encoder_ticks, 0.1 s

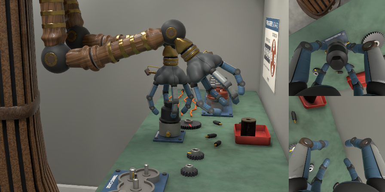R joints 23 -4 -1 113 0 -68 63, 636 -465 216, 60 -24 -76, 0 -95 30, 79, tips 0 -49 179, 50 0 178, 0 49 179, -50 0 179. L joints -74 22 43 81 -15 -97 -58, 513 -162 114, 0 0 -100, -1 100 0, 90, tips 0 55 179, 55 0 179, 0 -55 179, -54 0 179. Torso joints 663. Base. Camera 174 -1655 500, 15 97 -21, 99 -16 0
2307,2001,2038,3331,2047,1272,2759,79,0,-49,179,50,0,178,0,49,179,-50,0,179,1204,2296,2543,2972,1880,943,1384,90,0,55,179,55,0,179,0,-55,179,-54,0,179,663,0,0,2048

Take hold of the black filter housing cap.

2307,2001,2038,3331,2048,1271,2759,79,0,-49,179,50,0,178,0,49,179,-50,0,179,1165,2311,2608,2972,1852,950,1650,90,0,55,179,55,0,179,0,-54,179,-54,0,179,663,0,0,2048
